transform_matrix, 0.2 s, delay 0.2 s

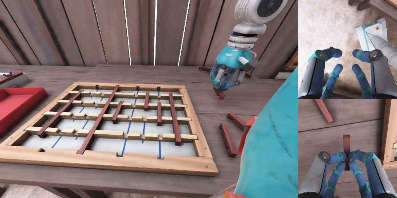R 209 -465 80, 0 0 -100, 98 -17 0, 12, tips 0 -12 122, 13 0 122, 0 13 123, -14 0 123. L 389 303 226, -1 0 -100, 41 -91 0, 31, tips 0 22 123, 22 0 123, 0 -22 123, -22 0 123. Base. Head -43 38. Camera 139 -59 278, 58 -54 -61, -68 -73 0
right matrix: 0.175 0.985 0.001 0.209 0.985 -0.175 -0.001 -0.465 -0.001 0.001 -1.000 0.080; gripper: 0.012; thumb: 0.000 -0.012 0.122; index: 0.013 0.000 0.122; middle: 0.000 0.013 0.123; ring: -0.014 0.000 0.123
left matrix: 0.913 0.409 -0.010 0.389 0.409 -0.913 -0.002 0.303 -0.010 -0.002 -1.000 0.226; gripper: 0.031; thumb: 0.000 0.022 0.123; index: 0.022 0.000 0.123; middle: 0.000 -0.022 0.123; ring: -0.022 0.000 0.123
base: 0.000 0.000 0.000
head: -0.752 0.658

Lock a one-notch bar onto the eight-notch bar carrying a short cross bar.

right matrix: 0.087 0.996 0.005 0.305 0.996 -0.087 -0.004 -0.407 -0.004 0.006 -1.000 0.079; gripper: 0.000; thumb: 0.000 0.011 0.106; index: -0.020 0.000 0.095; middle: 0.000 -0.020 0.095; ring: 0.020 0.000 0.095
left matrix: 0.913 0.409 -0.011 0.389 0.409 -0.913 -0.002 0.303 -0.010 -0.003 -1.000 0.226; thumb: 0.000 0.023 0.123; index: 0.023 0.000 0.123
